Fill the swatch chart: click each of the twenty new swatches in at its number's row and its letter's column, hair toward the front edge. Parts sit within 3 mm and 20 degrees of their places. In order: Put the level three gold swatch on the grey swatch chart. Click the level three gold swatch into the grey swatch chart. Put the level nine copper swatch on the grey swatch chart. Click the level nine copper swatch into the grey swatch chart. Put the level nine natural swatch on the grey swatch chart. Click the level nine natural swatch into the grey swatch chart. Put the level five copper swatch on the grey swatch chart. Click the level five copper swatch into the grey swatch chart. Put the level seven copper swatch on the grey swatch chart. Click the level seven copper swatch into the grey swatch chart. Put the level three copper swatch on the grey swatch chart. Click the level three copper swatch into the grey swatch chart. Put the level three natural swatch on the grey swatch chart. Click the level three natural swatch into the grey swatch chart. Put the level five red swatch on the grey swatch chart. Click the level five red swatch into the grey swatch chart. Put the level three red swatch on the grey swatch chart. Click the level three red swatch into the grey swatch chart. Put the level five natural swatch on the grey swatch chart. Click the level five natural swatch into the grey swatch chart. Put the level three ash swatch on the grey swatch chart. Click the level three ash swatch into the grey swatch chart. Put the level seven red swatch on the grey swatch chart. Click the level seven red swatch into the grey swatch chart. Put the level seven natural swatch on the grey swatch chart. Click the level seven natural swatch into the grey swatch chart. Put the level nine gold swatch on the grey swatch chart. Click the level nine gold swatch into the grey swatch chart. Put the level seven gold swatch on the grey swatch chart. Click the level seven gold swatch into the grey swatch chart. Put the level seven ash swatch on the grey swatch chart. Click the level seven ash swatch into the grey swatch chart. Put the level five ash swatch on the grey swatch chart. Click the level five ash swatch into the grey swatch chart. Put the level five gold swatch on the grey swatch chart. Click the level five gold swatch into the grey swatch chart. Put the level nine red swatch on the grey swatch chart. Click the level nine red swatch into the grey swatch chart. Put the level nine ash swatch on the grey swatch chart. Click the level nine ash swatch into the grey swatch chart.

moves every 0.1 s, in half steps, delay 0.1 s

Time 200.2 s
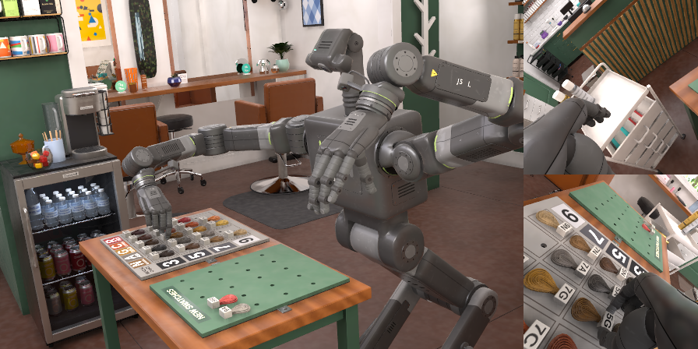C514 R415636627500600500553500415009t515530624i515564625m507545563r490542556l478542550e448586704 L523568471500600500584500554096t515512623i521394624m504394625r487393622l472396602e614548502

R502500501t501508498i501493498
Rt501500500i500499500
Rt500499500i500501500
Rt500498500i500502500
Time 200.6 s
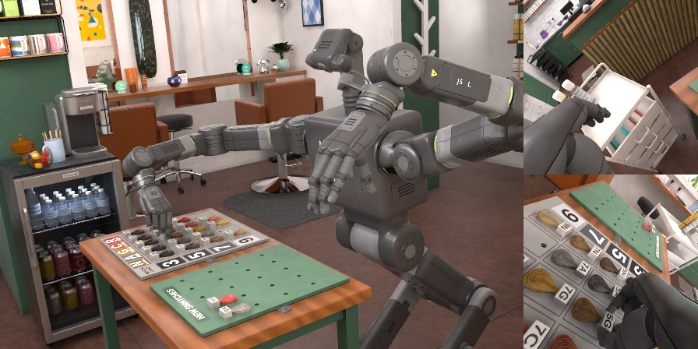C514 R415636627500600500553500415011t515529624i515565625m507545563r490542556l478542550e448586704 L523568471500600500584500554096t515512623i521394624m504394625r487393622l472396602e614548502

Rt500498500i500502500
R499494502t500498500i500503500
R498486499497500497500t500497500
R500478496494500495500t500496500i500503500m500499505r500498503l500499501
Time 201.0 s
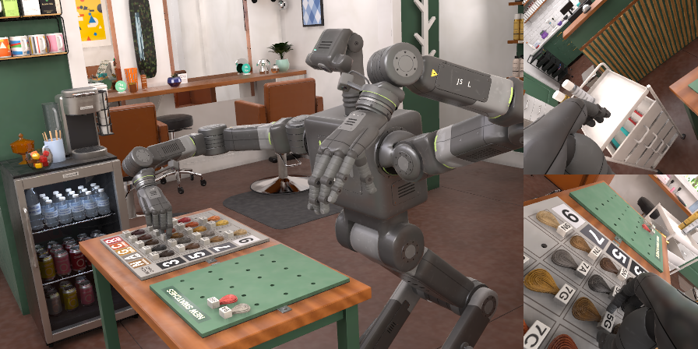C514 R414635627500600499553499415015t515526624i515568625m507545563r490542556l478542550e448586704 L523568471500600500584500554096t515512623i521394624m504394625r487393622l472396602e614548502

R506476487492500494500m500498507r500498506l501498505
R512476479490500493500t500497500i500502500m499498507l500498504
R512484474491500496500m499500506l501499506
R511496476493500497500m499501504r500500502
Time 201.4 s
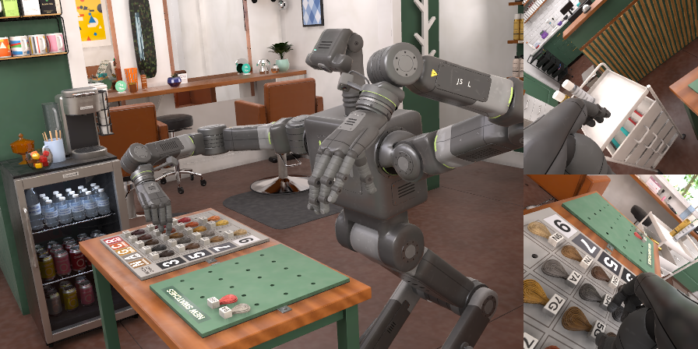C514 R416631623504600493553492416019t515523624i515571625m506542571r490540562l478540555e448587703 L523568471500600500584500554096t515512623i521394624m504394625r487393622l472396602e614548502

R509512484i500501501m500501503r500500502l501499504
R505520494r500500502l500500502
R503528499498500499500r500500502
R502536501t500500501m500500501r500500502l500500501
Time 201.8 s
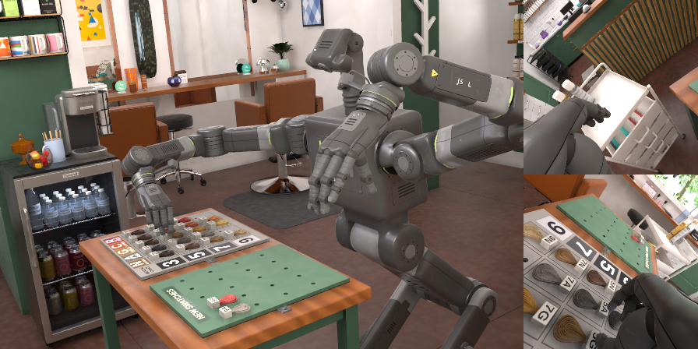C514 R417633621505599491553490416020t515522623i515572626m506543573r490540564l478539559e448588702 L523568471500600500584500554096t515512623i521394624m504394625r487393622l472396602e614548502

R502538501r500500502
hold
hold
hold
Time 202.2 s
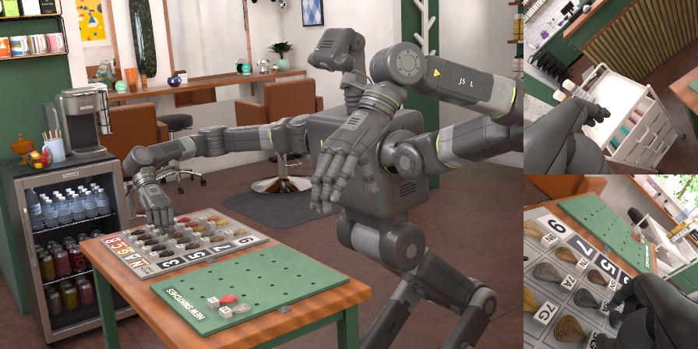C514 R417633621503600491553491415020t515522623i515572626m506543574r490540566l478539560e447588702 L524569471500600500584500554096t515512623i521394624m504394625r487393622l472396602e614548502

Rt501499502
R501522503e501500503
R502496501
R502478496
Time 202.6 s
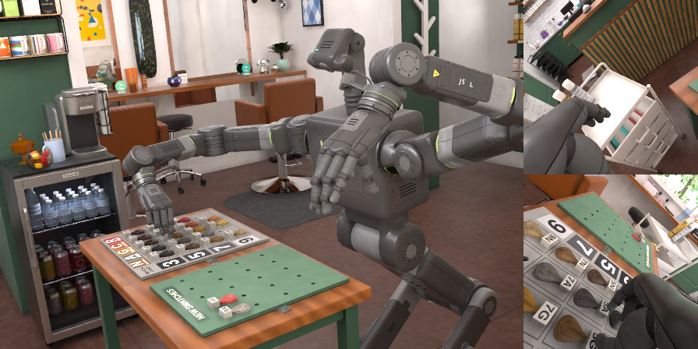C514 R417633621504600492553491416020t515522625i515572626m506543574r490540566l478539560e447587702 L523569471500600500584500554096t515512623i521394624m504394625r487393622l472396602e614549502

R504468491497500497500
R514468474t500501500
R527478444500500500500t500501499
R537488414501500503500
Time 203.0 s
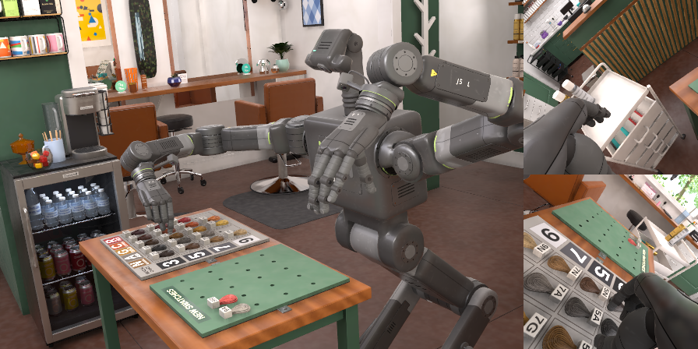C514 R420627615506599492553490416020t515522625i515572626m506543574r490540566l478539560e446586699 L523568471500600500584500554096t515512623i521394624m504394625r487393622l472396602e614548502

R545496391503500503500e472496437
R550498380504500502500e469490422
R552498376504500502500
R552498376
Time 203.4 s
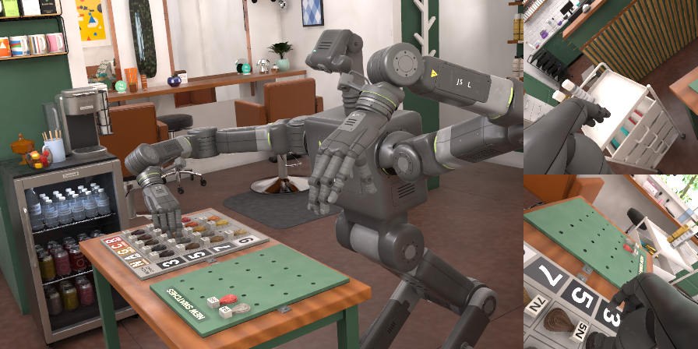C514 R429627592504600495553493416020t515522624i515572626m506543574r490540566l478539560e440585684 L523569471500600500584500554096t515512623i521394624m504394625r487393622l472396602e614549502

R553498377501500503500
R553498379501500503500e487492398
R553496377501500503500e493486389
R553498379503500503500e502488384
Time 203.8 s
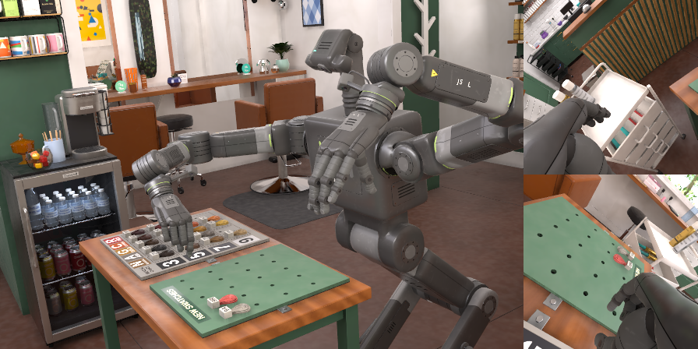C514 R439627567503600496553495416020t515522624i515572626m506543574r490540566l478539560e437584663 L523569471500600500584500554096t515512623i521394624m504394625r487393622l472396602e614548502

R553498379e511492380
R552498381501502503500e520492379
R552498381501502503500e529492377
R548498388501500503500e538492381
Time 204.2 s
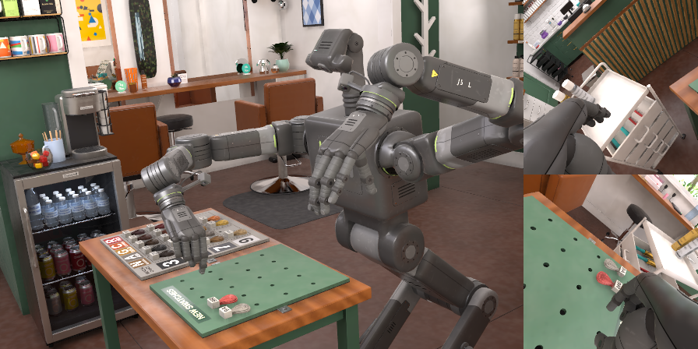C514 R450627542501600499553498415020t515522624i515572626m506543574r490540566l478539560e441582638 L523569471500600500584500554096t515512623i521394624m504394625r487393622l472396602e614548502

R543500401501500503500
R533504423501500503500
R524510447
R513510471
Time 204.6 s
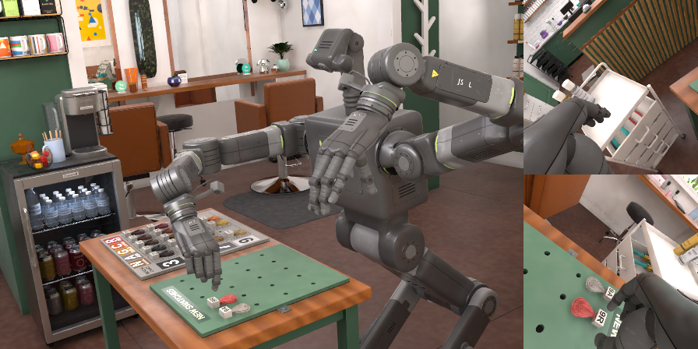C514 R457628525500600500553500415020t515522624i515572626m506543574r490540566l478539560e449582621 L523569471500600500584500554096t515512623i521394624m504394625r487393622l472396602e614548502

R505506489
hold
R501498503
hold
hold
